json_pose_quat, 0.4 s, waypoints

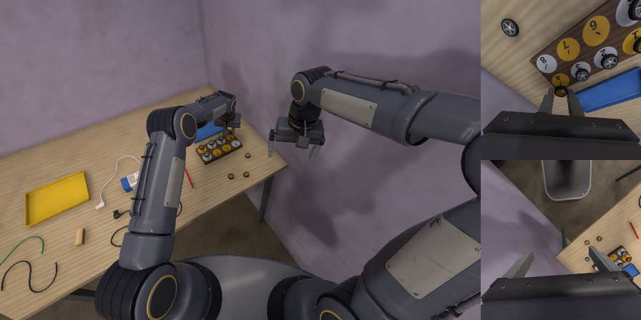R 434 -100 274, 0 0 -100, 0 100 0, 110. L 723 132 62, 30 0 -95, 0 100 0, 25. Camera 48 8 740, 60 6 -80, 11 -99 0
{"right": {"position": [0.434, -0.100, 0.274], "rotation": [0.001, 0.000, -1.000, 0.000], "gripper": 0.110}, "left": {"position": [0.723, 0.132, 0.062], "rotation": [0.153, 0.001, 0.988, 0.000], "gripper": 0.025}}

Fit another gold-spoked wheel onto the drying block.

{"left": {"position": [0.723, 0.131, 0.057], "rotation": [0.154, 0.000, 0.988, 0.001], "gripper": 0.021}}
